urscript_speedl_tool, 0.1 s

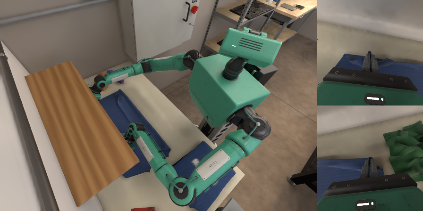R -477 934 661, -51 75 -41, -62 1 78, 5. L -198 884 274, -56 70 -45, -62 0 78, 3. Base. Camera 1776, 4 81 58, 100 -5 0

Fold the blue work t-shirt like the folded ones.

speedl(in_tool([-0.025, -0.002, -0.037, -0.01, 0.10, 0.00]), a=5) # right
rq_move(240) # right
speedl(in_tool([-0.046, 0.000, -0.092, -0.01, 0.03, 0.00]), a=5) # left
rq_move(254) # left
set_base([0.000, 0.000, 0.00])
